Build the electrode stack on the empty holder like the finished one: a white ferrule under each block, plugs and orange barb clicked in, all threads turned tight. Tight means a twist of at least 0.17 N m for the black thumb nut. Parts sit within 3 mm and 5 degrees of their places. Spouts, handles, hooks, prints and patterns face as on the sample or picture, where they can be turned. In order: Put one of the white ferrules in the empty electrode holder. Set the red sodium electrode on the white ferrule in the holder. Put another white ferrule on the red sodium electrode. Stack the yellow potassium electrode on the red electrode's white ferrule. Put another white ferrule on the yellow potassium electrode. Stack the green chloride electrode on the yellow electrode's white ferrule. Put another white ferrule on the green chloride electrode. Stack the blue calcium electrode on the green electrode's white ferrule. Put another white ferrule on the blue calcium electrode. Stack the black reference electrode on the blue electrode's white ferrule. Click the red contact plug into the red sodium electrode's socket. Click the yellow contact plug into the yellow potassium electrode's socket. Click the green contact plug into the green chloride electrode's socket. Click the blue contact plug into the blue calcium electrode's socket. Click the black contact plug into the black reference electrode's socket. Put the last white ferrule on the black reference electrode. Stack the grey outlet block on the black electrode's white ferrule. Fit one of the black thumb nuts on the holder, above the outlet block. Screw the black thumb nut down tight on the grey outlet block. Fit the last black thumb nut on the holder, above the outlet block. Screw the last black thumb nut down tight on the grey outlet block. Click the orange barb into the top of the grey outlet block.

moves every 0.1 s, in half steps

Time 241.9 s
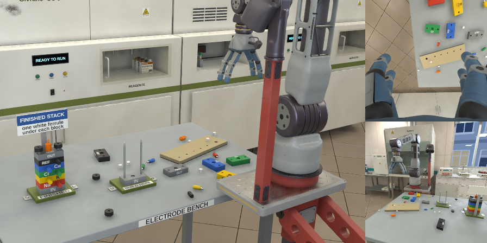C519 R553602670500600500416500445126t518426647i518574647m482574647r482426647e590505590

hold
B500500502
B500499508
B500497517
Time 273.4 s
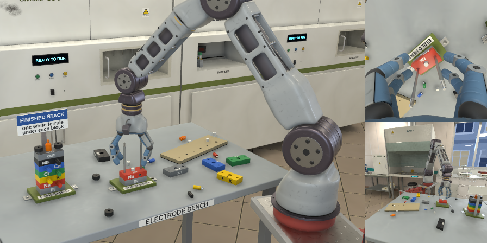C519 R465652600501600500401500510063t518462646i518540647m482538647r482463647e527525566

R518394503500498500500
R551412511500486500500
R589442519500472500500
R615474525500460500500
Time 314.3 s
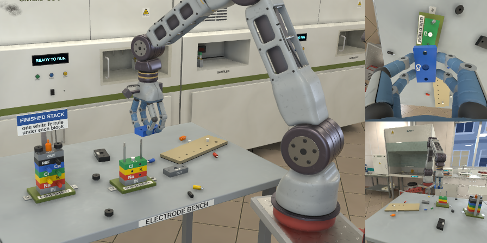C519 R477630610501600500432501573034t518474646i518524647m482524646r482474646e540518564

R442508466500524502500
R471518484
R488516495
R498510500498500500500
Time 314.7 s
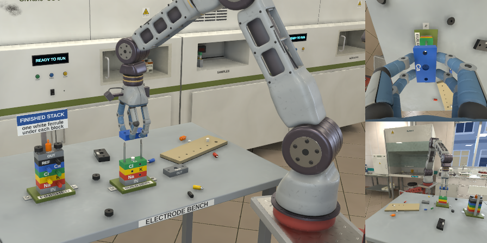C519 R466631604501600501445500583034t518474646i518524647m482524646r482474646e535520563

R500504500
hold
hold
R500506502500502500500
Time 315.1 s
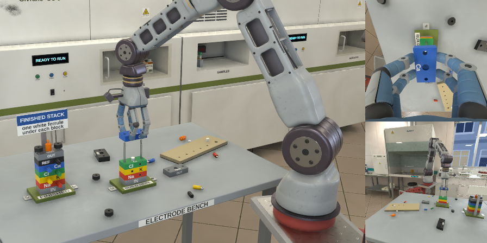C519 R466632604501600500445501583034t518474646i518524647m482524646r482474646e535520564

R500512504498504500500
R500514504
R500512502
R500512500
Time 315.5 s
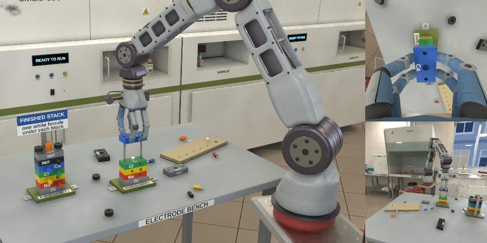C519 R466634605501600499446501584034t518474646i518524647m482524646r482474646e533522565

R500514500
R500524500
R500536500
R500544500
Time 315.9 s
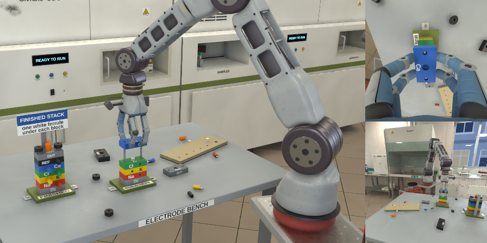C519 R466639605501600499446501584034t518474646i518524647m482524646r482474646e531523566

R502546500
R502540500
R500534500
R500524500
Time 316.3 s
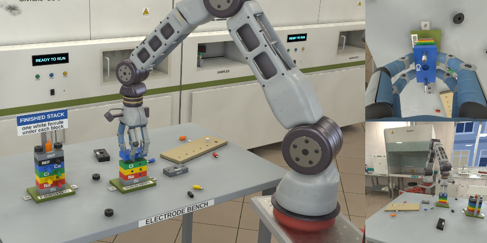C519 R466648605501600499446502584034t518474646i518524647m482524646r482474646e528526568

R500518500
hold
R500504500
hold
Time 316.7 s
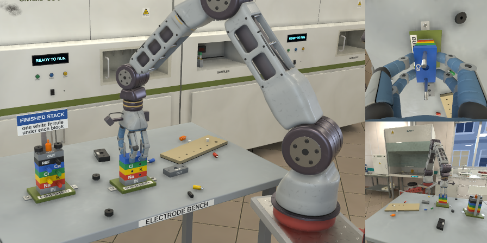C519 R466650605501600499446501584034t518474646i518524647m482524646r482474646e527527569

R500500500
Rt500514496i500480493m500481494r500521493
Rt500505498i500493498m500493498r500507498
Rt500499500i500500501m500500501r500499500
Ri500501500m500501500
hold
Rt500499500m500501500r500499500
Rt500497500i500502500m500502500r500498500
Rt500495500i500507500m500506500r500495500
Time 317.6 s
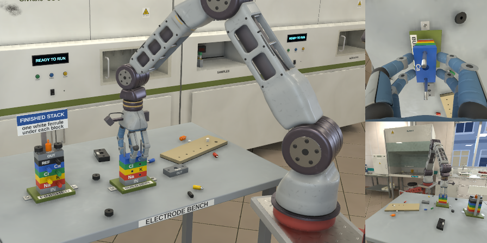C519 R466650605501600499446501584041t518470646i518527647m482528647r482471647e527527569

R500498500m500505500r500496500
R502488502t500499500i500504500r500498500
R502472504
R507450510
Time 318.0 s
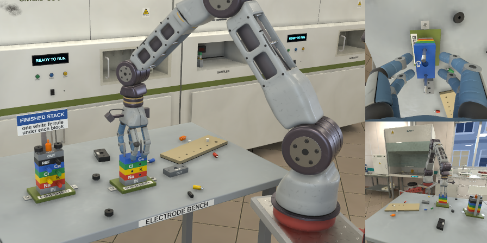C519 R466646605501600499446501584048t518468646i518532647m482532647r482468647e528526568

R515434521
R533428546
R550436571
R567458594
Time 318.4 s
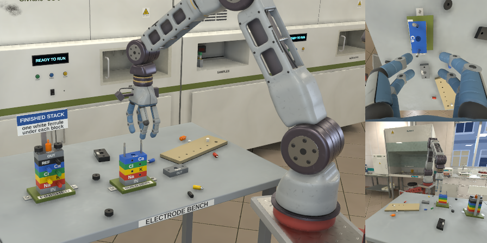C519 R474633617500600499446501584048t518468646i518532647m482532647r482468647e536521568

R576482607
R581506613502500500500
R581520613
R579532613
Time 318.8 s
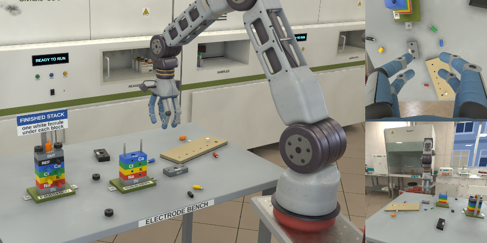C519 R491634640500600499446501584048t518468646i518532647m482532647r482468647e543522578

R580538611
R578542609
R578546609
R576550609
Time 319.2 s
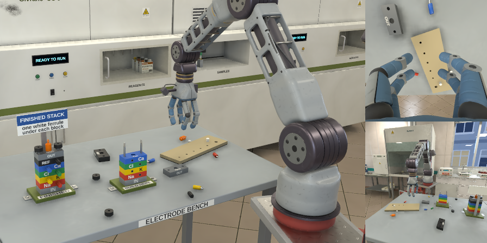C519 R507643663500600499446501584048t518468646i518532647m482532647r482468647e546530593

R576552607502500500500
R576554605
R572554600
R559552582502498500500
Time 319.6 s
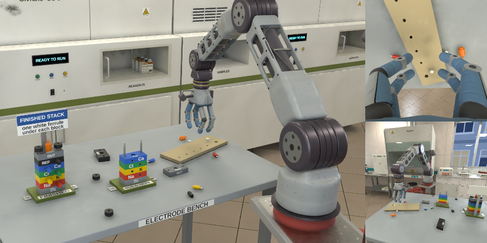C519 R522654685500600499446501584048t518468646i518532647m482532647r482468647e551541610

R543548559
R524534533
R509520515
R502508502
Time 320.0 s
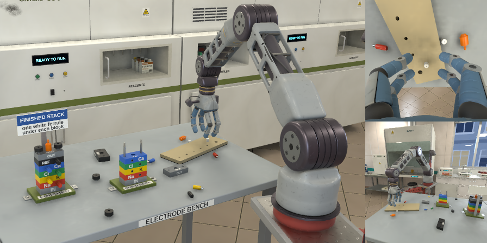C519 R526661692500600500445500584048t518468646i518532647m482532647r482468647e553549616

hold
hold
hold
R498506500502502498500t500503500i500496500m500496500r500503500
R496514500t500505500i500494500m500495500r500505500
